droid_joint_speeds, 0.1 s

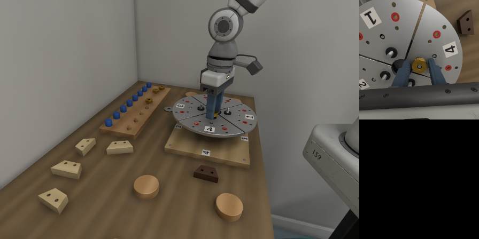R joints 25 19 128 0 33 -167, 420 -167 114, -1 1 -100, 61 79 0, 35. Torso joints 554. Base. Camera 575 338 388, -10 -86 -51, -99 9 6

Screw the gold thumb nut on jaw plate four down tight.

[0.01, 0.01, -0.01, 0.02, 0.00, 0.51, 1.00, 0.000, 0.000, 0.000, 0.00]
